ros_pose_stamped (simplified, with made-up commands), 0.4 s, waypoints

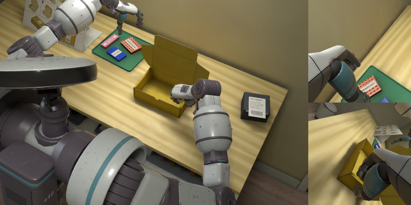R 694 -112 894, 34 0 -94, 1 100 0, 30, tips 22 32 153, 30 83 154, 6 82 154. L 917 315 986, 0 -3 -100, -89 46 -1, 92, tips 21 -2 154, 30 -114 155, 6 -113 155. Base. Camera -307 -491 2206, 55 29 -78, 50 -87 3
right_pose: {position: {x: 0.6938, y: -0.1125, z: 0.8941}, orientation: {x: 0.003, y: 0.985, z: -0.001, w: 0.175}}
right_gripper: {position: 0.0301}
right_thumb: {thumb_x: 0.0216, thumb_y: 0.0320, thumb_z: 0.1531}
right_index: {index_x: 0.0295, index_y: 0.0827, index_z: 0.1543}
right_middle: {middle_x: 0.0061, middle_y: 0.0824, middle_z: 0.1543}
left_pose: {position: {x: 0.9168, y: 0.3148, z: 0.9863}, orientation: {x: 0.520, y: -0.854, z: 0.014, w: 0.009}}
left_gripper: {position: 0.0916}
left_thumb: {thumb_x: 0.0214, thumb_y: -0.0017, thumb_z: 0.1537}
left_index: {index_x: 0.0296, index_y: -0.1138, index_z: 0.1548}
left_middle: {middle_x: 0.0060, middle_y: -0.1135, middle_z: 0.1547}
base: {forward: 0.0000, left: 0.0000, turn_left: 0.000}

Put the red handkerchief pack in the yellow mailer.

right_pose: {position: {x: 0.6698, y: -0.1484, z: 0.9696}, orientation: {x: 0.094, y: 0.981, z: -0.010, w: 0.167}}
right_gripper: {position: 0.0293}
right_thumb: {thumb_x: 0.0216, thumb_y: 0.0326, thumb_z: 0.1531}
right_index: {index_x: 0.0291, index_y: 0.0823, index_z: 0.1538}
right_middle: {middle_x: 0.0062, middle_y: 0.0825, middle_z: 0.1538}
left_pose: {position: {x: 0.9479, y: 0.3247, z: 0.9810}, orientation: {x: 0.545, y: -0.838, z: 0.003, w: 0.007}}
left_gripper: {position: 0.0913}
left_thumb: {thumb_x: 0.0215, thumb_y: -0.0026, thumb_z: 0.1537}
left_index: {index_x: 0.0296, index_y: -0.1130, index_z: 0.1549}
left_middle: {middle_x: 0.0060, middle_y: -0.1130, middle_z: 0.1547}
